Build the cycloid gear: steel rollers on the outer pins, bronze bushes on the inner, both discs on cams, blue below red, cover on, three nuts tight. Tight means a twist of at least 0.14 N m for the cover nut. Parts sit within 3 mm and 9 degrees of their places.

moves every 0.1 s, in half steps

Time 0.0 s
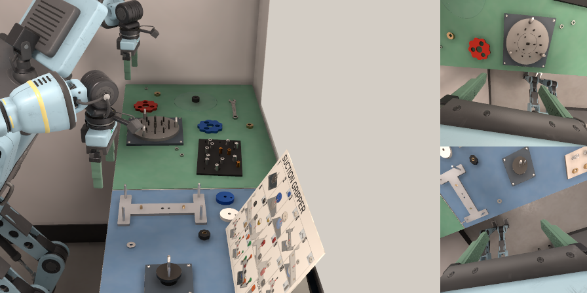C530 R441691551501600500493500400110e373650517 L431706740500600500494500400110e369669782

hold
R500494500 L500494500
R500482500e493476505 L500482500e493476496
R497466500e489454509 L497466500e488454495
R497452500500500497500e488446511 L497452500500500497500e487440494
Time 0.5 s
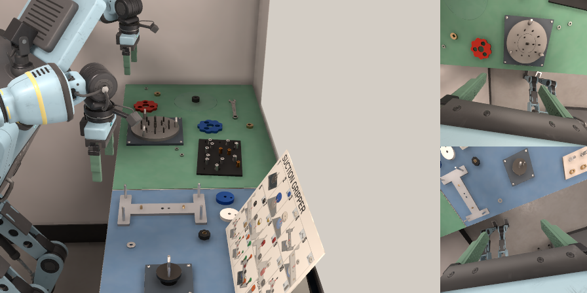C530 R440685551501600500493500400110e371645519 L431700740500600500494500400110e368664782

R497444500e489444512 L500446500e487436491
R500450500e494448510 L500450500e491440492
R500458500e496452507 L500460500e494448495
R500460500e495452506 L500460500e493448496
R500458500e493450508 L500458500e491444495
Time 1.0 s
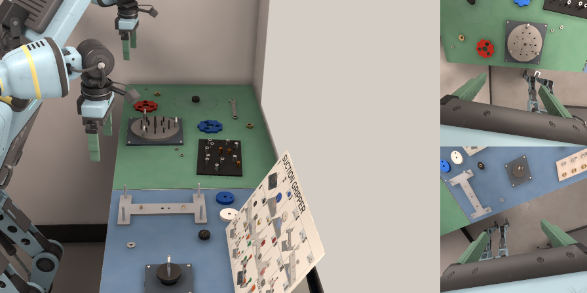C530 R440672551502600500493500400110e369630521 L431687740501600499494500400110e365647780

R500460500e493450508 L500460500e492444493
R500464500e496452507 L500462500e492444493
R502468501e496454507 L500468500e494444495
R503482500e500458506 L503482500502500501500e498448496
R504498498500500503500 L504496501500500503500e503470497
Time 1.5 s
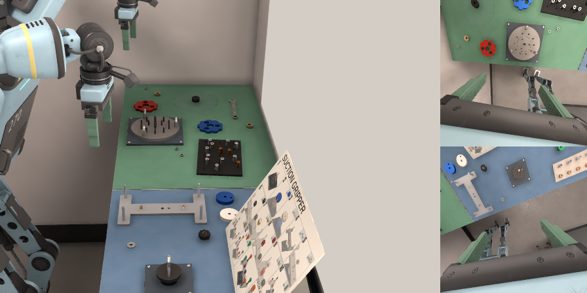C530 R440664552502600500493500400110e368617523 L431679740501600500494500400110e364632778

R504506498 L503504500
hold
hold
hold
hold
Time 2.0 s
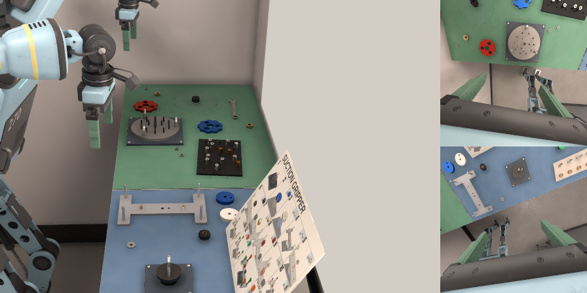C530 R441665551501600500493500400110e369617523 L431680740500600500494500400110e364631778

B502497499
B506492496
B511486493
B515481491
B518476489
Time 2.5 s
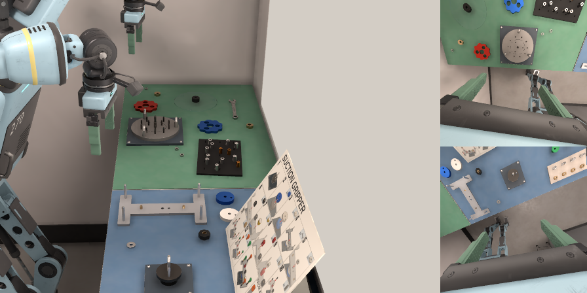C530 R443664542501600500491500400110e371617517 L438680731500600499492499400110e371631772

B521472486
B523469485
B525466484
B526465483
B526464483
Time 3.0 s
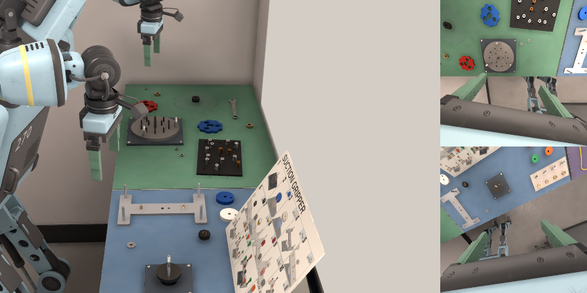C530 R449665516501600500485500401110e375617497 L455680705500600500486500401110e390631751

B526465483
B525466484
B524468485
B522471486
B519475488
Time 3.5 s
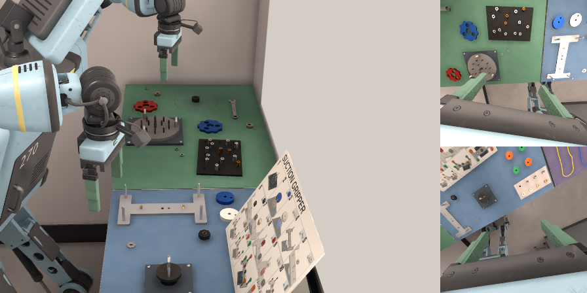C530 R453665491501600500479500402110e378617476 L470680679500600500480500402110e408631728

B515480490
B511485492
B507491495
B503496498
hold
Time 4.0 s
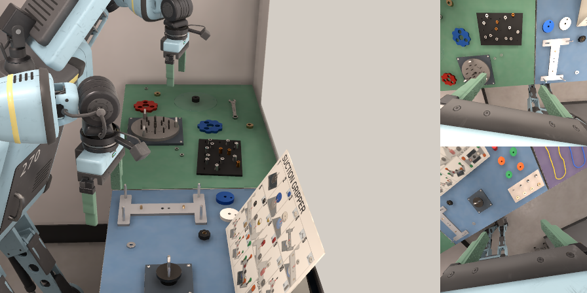C530 R454665483501600500477500403110e379617467 L475680671500600500478500402110e415631719

hold
hold
hold
hold
E507496
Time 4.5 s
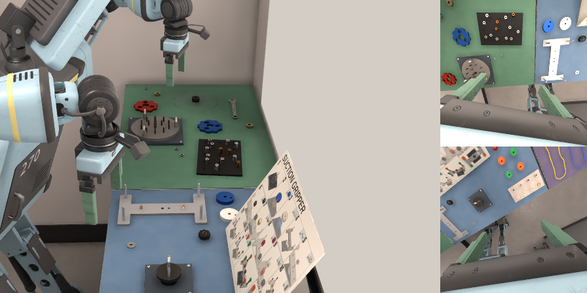C530 R454665483501600500477500403110e379617467 L475680671500600500478500402110e415631719

E529482
E559464
E582450
E586447
E568459
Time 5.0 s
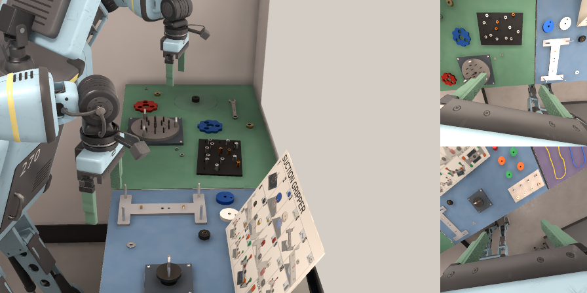C530 R454664483501600500477500403110e379617467 L475680671500600500478500402110e415631719

hold
hold
hold
hold
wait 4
L504504499500502500500
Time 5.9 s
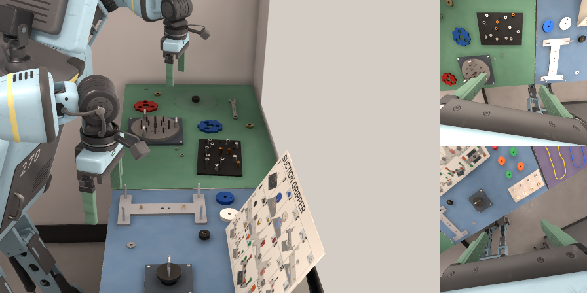C530 R454664483501600500477500403110e379617467 L475680671500600500478500402110e415631719

L511510502500506500500e509512503
L518516505497510499500e516522506
L525524505497514499500e521530510
L530530506496516498500e524536511
L532540513496518498500e525546512
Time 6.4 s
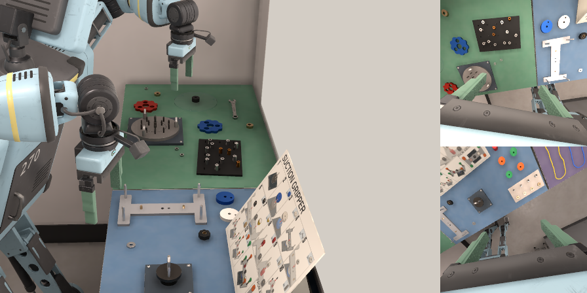C530 R454664483501600500477500403110e379617467 L480685672500600497468498405110e420637721

L535546518496520498500e523552514
L536550526496518498500e520560516
L534556533495516496500e514566517
L532562541497516495500e506568517
L526566550498514497500e499568517
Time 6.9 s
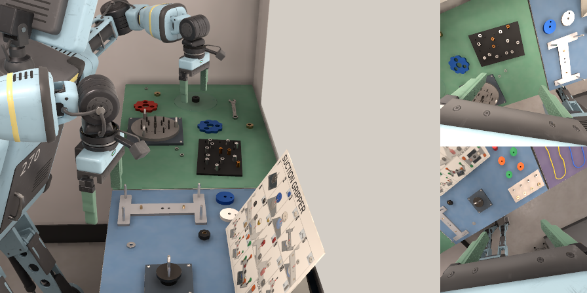C530 R454664483501600500477500403110e379617467 L490700680502600493452495412110e424654725

L518568557499510498500e492566517
L511566564502508499500e485558517
L502566573504506499500e477554515
L495560573504504499500
L489554571506504501500
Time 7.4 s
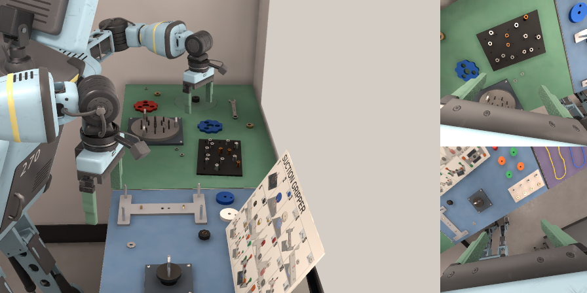C530 R454664483501600500477500403110e379617467 L492718698502600494446496416110e419670729

L486546566508502502500
L483538559e475526509
L483530547506500501500e477516508
L485522536506500501500e484508505
L490514521504500502500
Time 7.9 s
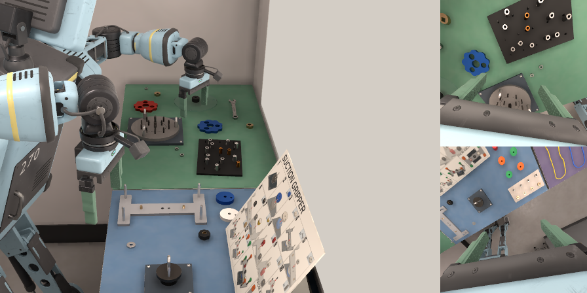C530 R454665483501600500477500403110e379616467 L488728713500600499445500417110e413677731

L498502508
hold
hold
hold
L510514493500500500460
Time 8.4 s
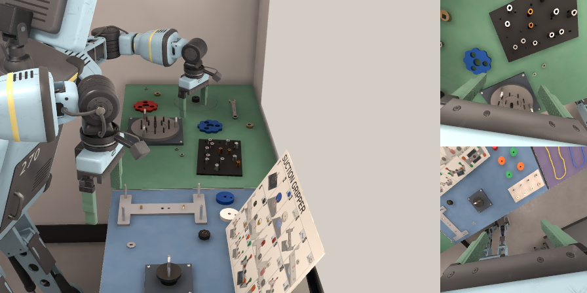C530 R454664483501600500477500403110e379616467 L488729714500600500445500417109e412677731

L521530489500500500460
L535546484500500500460
L545558480500500500460e553470479
L550562477500500500460e562474474
L546560479500500500462e564482470
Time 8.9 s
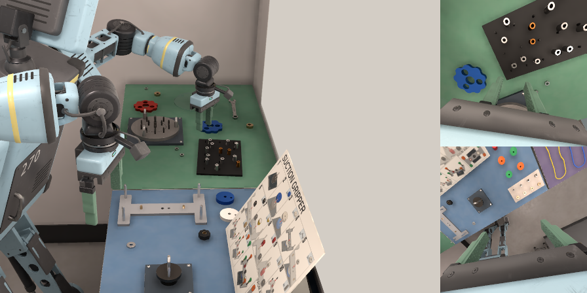C530 R454665483501600500477500403110e379617467 L499743709499600500445500417037e425670727

L533546485499500498500
L516534492
L507518496
hold
L500500500
hold
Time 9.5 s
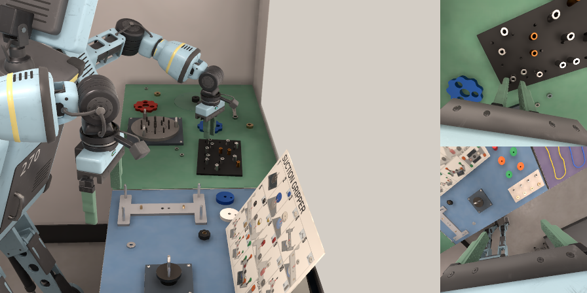C530 R454664483501600500477500403110e379617467 L502749707500600500445500417020e432668724

hold
hold
L503510501500520500500
L504518499500536500500
L503522498500526500500
L502520499500510500479
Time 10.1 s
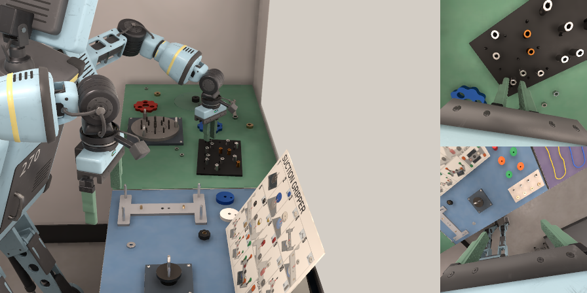C530 R454664483501600500477500403110e379617467 L503752707500600500432500426020e433668723

L500512500
hold
hold
hold
hold
L500480500
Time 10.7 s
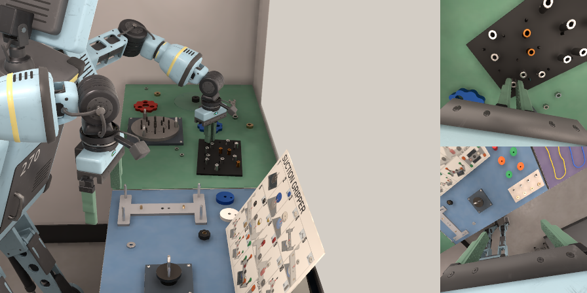C530 R454664483501600500477500403110e379617467 L503754707500600500431500428011e434668722

L498454501500498500500
L492428503500492500500
L480416506500482500500
L457426514500462500500
L429450523500440500500
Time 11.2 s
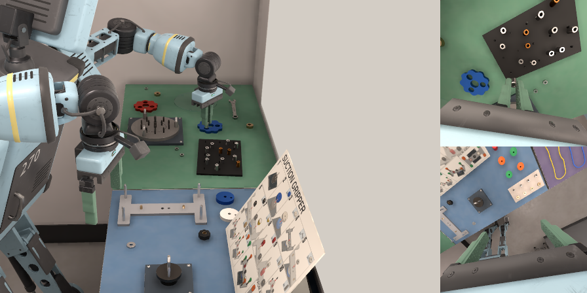C530 R454664483501600500477500403110e379617467 L498736709501600500443500418011e423669728

L413474528498428501500
L405492531498422501500e406570521
L403500530501418502500
L404502529501418502500
L412506526500426500500
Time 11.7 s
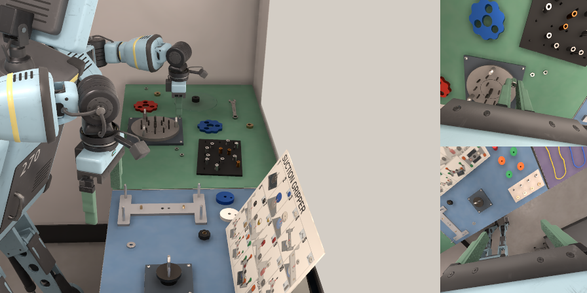C530 R454664483501600500477500403110e379617467 L473733716501600500513500401011e397688732

L423514524498436501500
L450524516499458503500
L478532507501482502500
L494522502501494502500
L498508501500498500500
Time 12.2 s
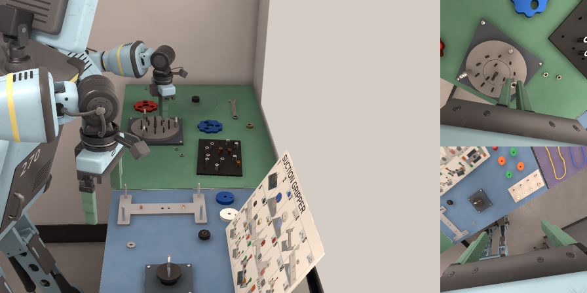C530 R454664483501600500477500403110e379617467 L461738720500600500544500410011e386697730

hold
hold
L501512497
L502526496e498496501
L503530498
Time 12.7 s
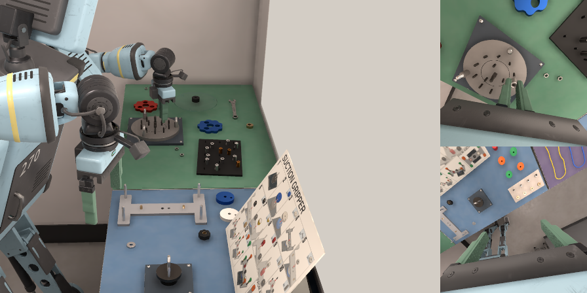C530 R454664483501600500477500403110e379617467 L461740720500600500544500410011e385696730

L502530499
L500530500
L500530500
L500528500
L500524500
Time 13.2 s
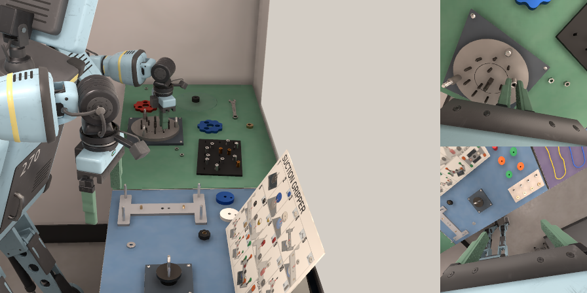C530 R454664483501600500477500403110e379617467 L462750720500600500544500410011e385697730

L500514500
hold
hold
L498506501498500501514
L498506501500500500507
